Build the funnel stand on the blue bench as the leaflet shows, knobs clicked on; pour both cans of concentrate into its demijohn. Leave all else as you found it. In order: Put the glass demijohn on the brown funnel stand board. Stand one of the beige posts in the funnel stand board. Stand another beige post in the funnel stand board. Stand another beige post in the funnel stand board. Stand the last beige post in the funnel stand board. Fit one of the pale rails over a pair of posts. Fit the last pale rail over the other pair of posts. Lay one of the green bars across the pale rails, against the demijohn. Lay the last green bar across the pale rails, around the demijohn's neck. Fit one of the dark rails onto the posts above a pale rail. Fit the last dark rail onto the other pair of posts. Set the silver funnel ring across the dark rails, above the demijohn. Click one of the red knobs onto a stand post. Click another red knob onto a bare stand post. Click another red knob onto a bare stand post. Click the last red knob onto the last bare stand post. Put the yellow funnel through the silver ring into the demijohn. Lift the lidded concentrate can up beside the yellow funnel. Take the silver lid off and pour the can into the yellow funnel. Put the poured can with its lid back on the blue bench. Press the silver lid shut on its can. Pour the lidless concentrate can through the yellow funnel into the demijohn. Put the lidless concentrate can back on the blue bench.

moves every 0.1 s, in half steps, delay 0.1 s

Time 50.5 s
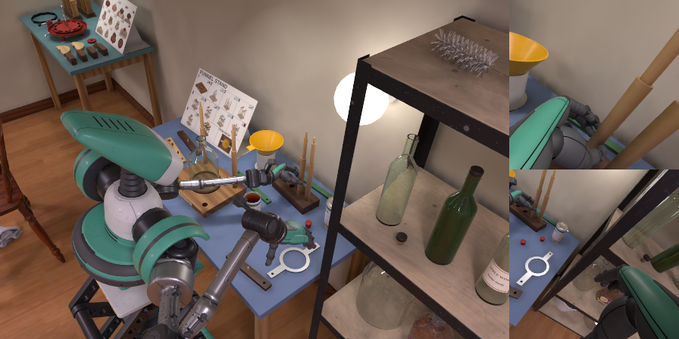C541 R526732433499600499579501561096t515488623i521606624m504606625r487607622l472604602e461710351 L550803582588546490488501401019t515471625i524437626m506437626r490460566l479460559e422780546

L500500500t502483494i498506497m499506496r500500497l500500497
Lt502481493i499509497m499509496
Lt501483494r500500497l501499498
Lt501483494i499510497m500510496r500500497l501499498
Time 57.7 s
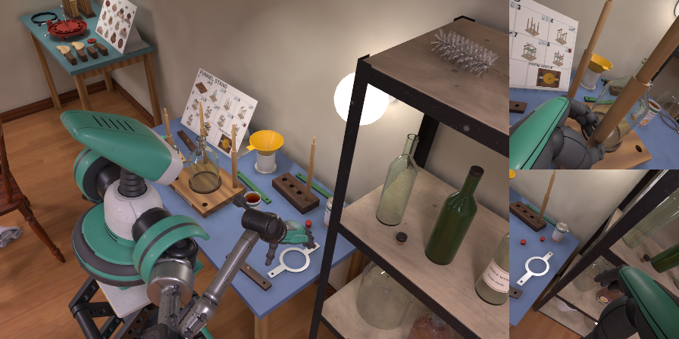C541 R526732433499600499579501561096t515488623i521606624m504606625r487607622l472604602e461710351 L418794604554549432421501438016t515468623i524437625m506437625r489457556l478458551e359786542

L511498483503500502500
L510498485503500502500
L508498486503500502500
hold
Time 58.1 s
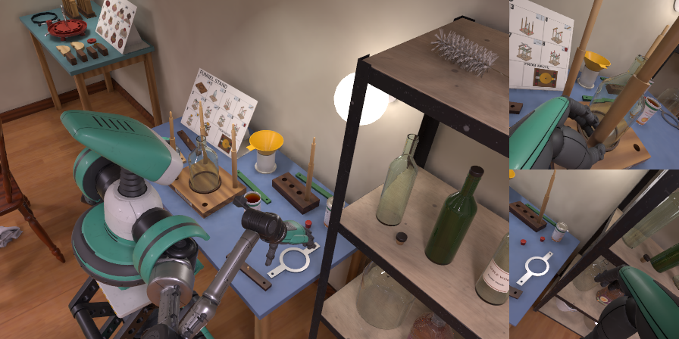C541 R526732433499600499579501561096t515488623i521606624m504606625r487607622l472604602e461710351 L420794601553552433421500438016t515468623i523437625m506437624r489457556l478458551e358787539

L502498497
hold
hold
hold
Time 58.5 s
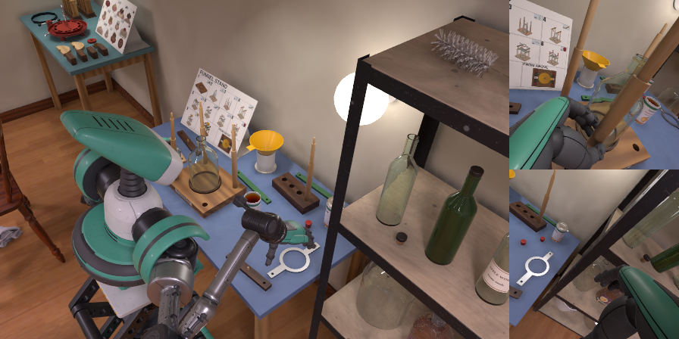C541 R526732433499600499579501561096t515488623i521606624m504606625r487607622l472604602e461710351 L420794601553552433421500438016t515468623i523437625m506437624r489457556l478458551e358787539

L499500502
L496502505498500496500
L494502508498500493500
L494504511498500493500
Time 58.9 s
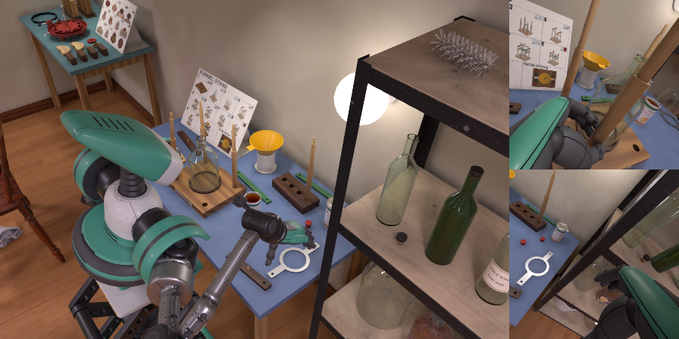C541 R526732433499600499579501561096t515488623i521606624m504606625r487607622l472604602e461710351 L419794602554549432421502438016t515468623i523437625m506437624r489457556l478458551e359787539

L494504511498500493500
L494504511498500493500
L494502508498500493500
L495502506
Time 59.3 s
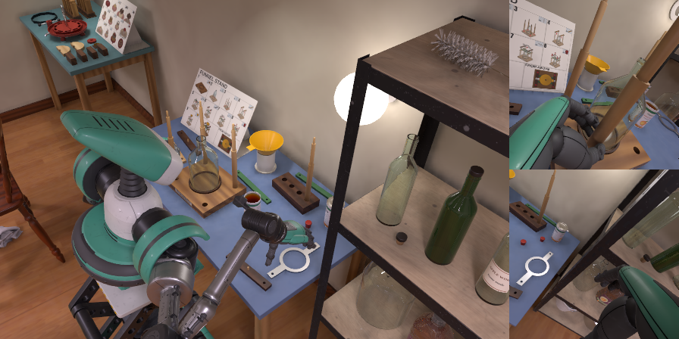C541 R526732433499600499579501561096t515488623i521606624m504606625r487607622l472604602e461710351 L418795604557546431421505438016t515468623i523437625m506437624r489457556l478458551e360787541

L498504503498500499500
L499506502
L500506500t500483495m500510496
L500506500
